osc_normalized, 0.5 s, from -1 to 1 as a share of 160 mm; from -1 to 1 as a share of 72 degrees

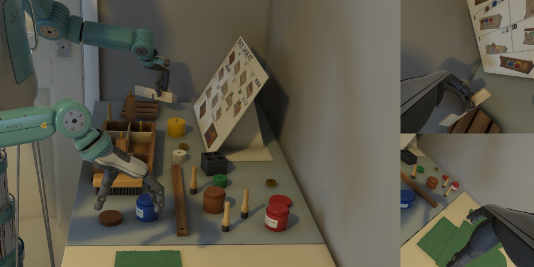R 386 -369 164, 0 0 -100, 100 0 0, 96, tips 15 -12 123, 24 105 124, 6 106 125. L 468 494 81, 0 0 -100, -44 -90 0, 1, tips 15 -39 125, 24 -55 126, 7 -56 125. Base. Camera 415 -1410 800, 9 91 -41, 100 -8 5

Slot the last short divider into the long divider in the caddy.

[0.000, 0.000, 0.000, 0.000, 0.000, 0.000, -1.00, 0.000, 0.000, 0.000, 0.000, 0.000, 0.000, 0.000, 0.000, 0.000, 0.140, -0.325, 0.093, -0.005, -0.002, -0.280, 1.00, 0.000, 0.000, 0.000, 0.000, 0.000, 0.000, 0.000, 0.000, 0.000, 0.000, 0.000, 0.000]
